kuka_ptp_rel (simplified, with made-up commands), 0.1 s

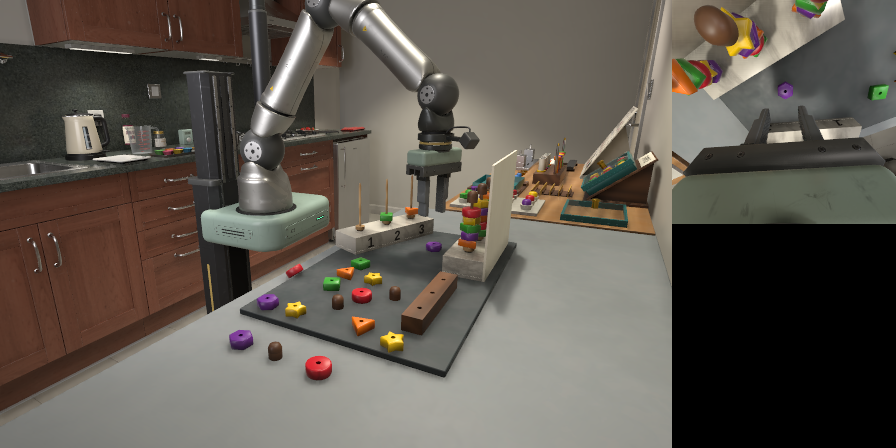R joints -12 25 -23 107 13 51 7, 520 -60 96, -1 0 -100, -43 -90 0, 40. Torso joints 502. Base. Camera 761 -892 314, -47 84 -28, 87 49 -2

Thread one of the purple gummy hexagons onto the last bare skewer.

PTP_REL {A1 0.41, A2 1.32, A3 0.06, A4 -0.17, A5 0.83, A6 -0.87, A7 0.61}
